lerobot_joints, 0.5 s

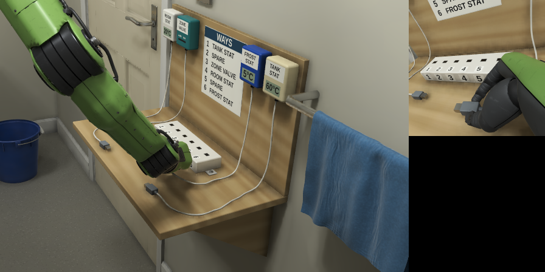R joints -33 44 63 31 107, 283 -468 44, 53 57 -63, 73 -68 -1, 6, tips 15 32 124, 16 61 126, 6 44 68, -10 40 59. Torso joints 840. Camera -736 -755 621, 89 16 -43, 20 -98 6
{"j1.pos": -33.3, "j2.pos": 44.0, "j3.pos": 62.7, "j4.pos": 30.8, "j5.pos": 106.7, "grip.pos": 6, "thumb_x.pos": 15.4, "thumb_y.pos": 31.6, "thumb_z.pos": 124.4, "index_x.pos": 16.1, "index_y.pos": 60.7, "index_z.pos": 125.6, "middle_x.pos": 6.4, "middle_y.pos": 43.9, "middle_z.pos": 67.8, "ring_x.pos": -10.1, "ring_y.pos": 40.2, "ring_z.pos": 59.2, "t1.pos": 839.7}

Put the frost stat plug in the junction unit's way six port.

{"j1.pos": -33.0, "j2.pos": 46.4, "j3.pos": 61.4, "j4.pos": 36.0, "j5.pos": 92.5, "grip.pos": 0, "thumb_x.pos": 15.8, "thumb_y.pos": 37.3, "thumb_z.pos": 123.1, "index_x.pos": 16.8, "index_y.pos": 55.1, "index_z.pos": 124.1, "middle_x.pos": 6.4, "middle_y.pos": 43.9, "middle_z.pos": 65.5, "ring_x.pos": -10.2, "ring_y.pos": 40.7, "ring_z.pos": 58.7, "t1.pos": 839.7}
